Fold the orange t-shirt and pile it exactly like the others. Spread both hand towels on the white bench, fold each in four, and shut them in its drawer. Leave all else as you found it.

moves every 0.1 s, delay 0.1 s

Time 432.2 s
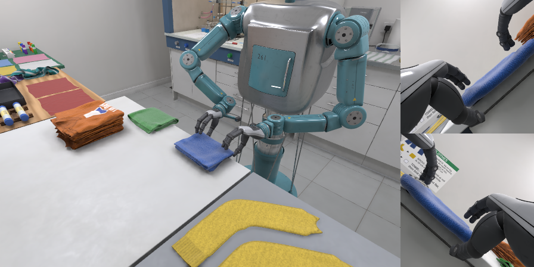C533 R501634458456565438462424447063t515508624i521585625m504586625e486581540 L526633431436565459555576535062t515492624i521415625m504415625e642609453

B452481499
B454481500
B461484500
B473489500
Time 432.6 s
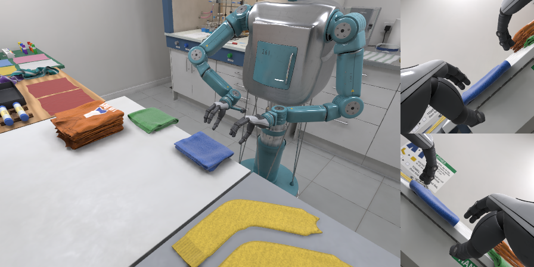C533 R510633479455564438463423448063t515508624i521585625m504586625e495581560 L536633452436564459555576534062t515492624i521415625m504415625e651609472

B489495500
L499501498
hold
hold
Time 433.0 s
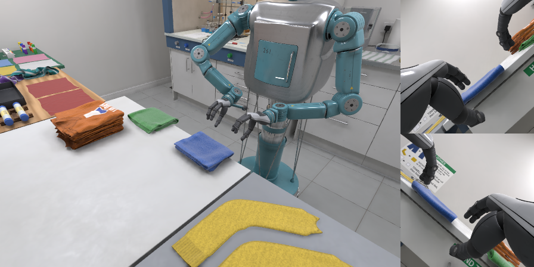C533 R512633483455564438462423448063t515508624i521585625m504586625e498581567 L538633456436565459555576534062t515492624i521415625m504415625e654609479

hold
hold
hold
R495502505501501500500t500507500i500495500m500495500 L500498500501500499500
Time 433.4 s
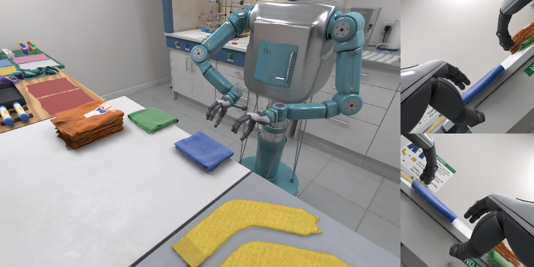C533 R512633483455564438462423448063t515508624i521585625m504586625e497581566 L538633456436565459555576534062t515492624i521415625m504415625e654609479

R490504510501502499500t500512500i500490500m500489500 L500496500501500498500
R486507513501503498500t500512500i500488500m500488500 L499495500501500498500
R485508513502504498500t500503500i500499500m500499500 L499495500502500497500
R483509513502504499500t500506499i500497499m500499499 L499494500502500497500
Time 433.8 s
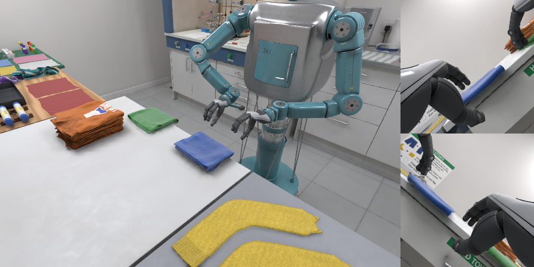C533 R508635487455566440459425448041t515519624i521575626m504575625e496581570 L538632456437567460557574536062t515492624i521415625m504415625e654609479

R481511513502504499500t500502500i500497500m500497500e497497508 L500494500502500496500
R480513513502505498500t500501500i500496500m500497500e497498506 L500493500503500496500
R480515511503506498500t500503500i500495500m500497500 L499493500503500496500
R480517508503505498500t500499500i500499500m501500500 L499493499503500496500
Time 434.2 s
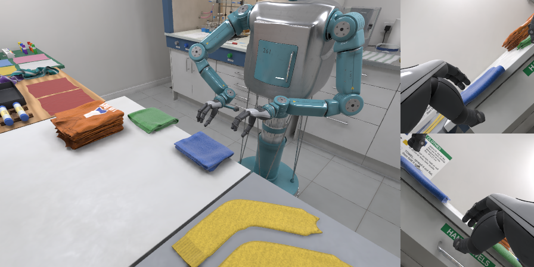C533 R500640493452569445454427449038t515521624i521573625m504574625e495580573 L538629456441572463561570538062t515492624i521415625m504415625e654608477

R480517505502504498500t500504500i500498500m500498500 L499493499503500496500
R480518501502503498500t500499500i500501500m500499500 L500494500503500496500
R479518497502503498500 L500495500502500496500
R479518494 L499495500502500497500
